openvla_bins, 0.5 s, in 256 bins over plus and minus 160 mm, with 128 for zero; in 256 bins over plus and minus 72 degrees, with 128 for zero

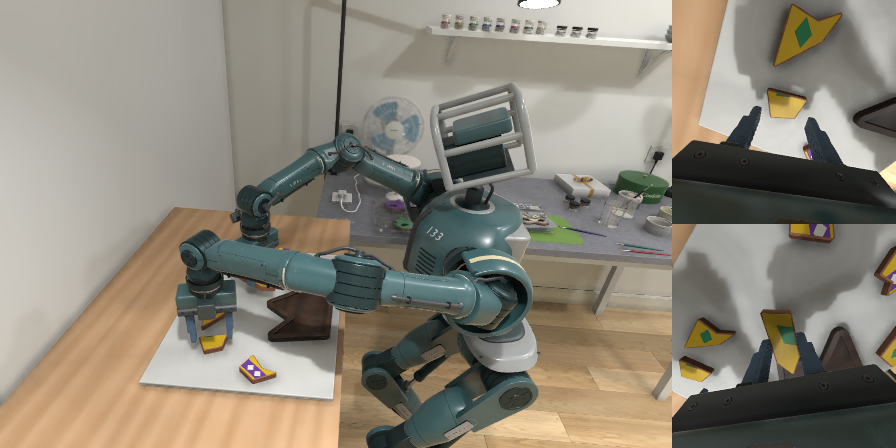R -195 130 1036, -6 87 49, 54 -38 75, 35. L -260 229 874, -5 87 49, 98 -5 20, 61. Base. Camera 695, 6 -87 -49

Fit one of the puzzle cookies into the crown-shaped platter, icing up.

195 157 93 127 139 134 72 128 128 128 128 128 128 142 128 128 128
